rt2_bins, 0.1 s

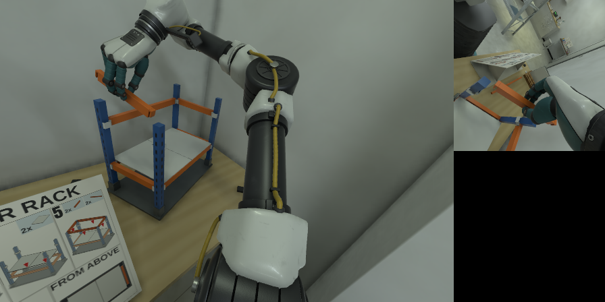R 433 -479 392, 27 -4 -96, 15 99 0, 9, tips 15 35 124, 24 59 125, 6 59 125, -10 40 58, -21 38 54. Base. Head -76 29. Camera 113 -94 555, 10 -84 -53, -95 -24 19

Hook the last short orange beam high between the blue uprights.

0 128 128 122 130 129 130 255 128 128 128 128 128 128 128 128 128 128 128 128 128 128 128 128 128 128 128 128
